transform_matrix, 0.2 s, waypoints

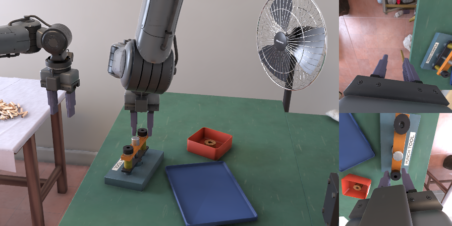R 339 -53 103, 0 0 -100, -28 96 0, 34. L 284 167 154, 0 0 -100, 0 -100 0, 42. Base. Camera -756 -457 702, 87 26 -42, 30 -95 3
right matrix: -0.961 -0.276 -0.002 0.339 -0.276 0.961 0.002 -0.053 0.002 0.003 -1.000 0.103; gripper: 0.034
left matrix: 1.000 0.002 0.002 0.284 0.002 -1.000 0.001 0.167 0.002 -0.001 -1.000 0.154; gripper: 0.042
base: 0.000 0.000 0.000

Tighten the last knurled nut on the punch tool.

right matrix: -0.961 -0.277 -0.002 0.340 -0.277 0.961 0.002 -0.053 0.001 0.003 -1.000 0.103; gripper: 0.041
left matrix: 1.000 0.004 0.002 0.284 0.004 -1.000 0.001 0.167 0.002 -0.001 -1.000 0.154
